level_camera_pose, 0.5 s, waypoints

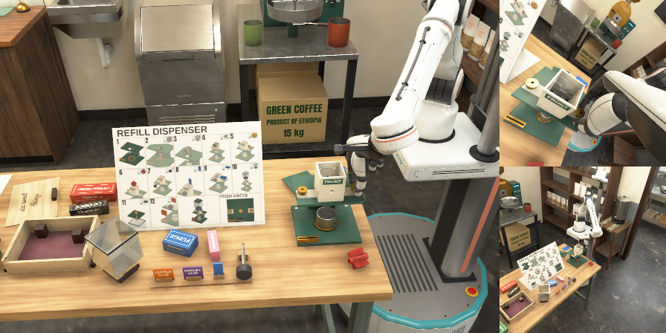R 262 787 942, -1 100 -1, -5 1 100, 15, tips 21 41 177, 21 92 178, 9 62 105, -14 57 94, -30 55 85. Base. Camera 940, -2 61 80, 100 3 0
R566697485499600499495501600015t500500500i500500500m500500500r500500500l500500500 B500500500

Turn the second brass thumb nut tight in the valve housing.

R566697485499600499495501600000t501509499i501490499m500500499r500500498l500500498
